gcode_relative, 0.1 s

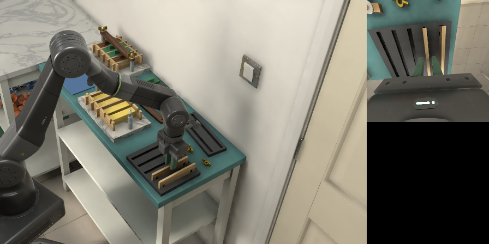R 448 -357 55, 0 0 -100, -27 -96 0, 20. Base. Camera -471 -981 1234, 63 40 -66, 59 -80 7

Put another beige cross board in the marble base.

G91 G1 X0.1 Y-0.3 Z-1.5
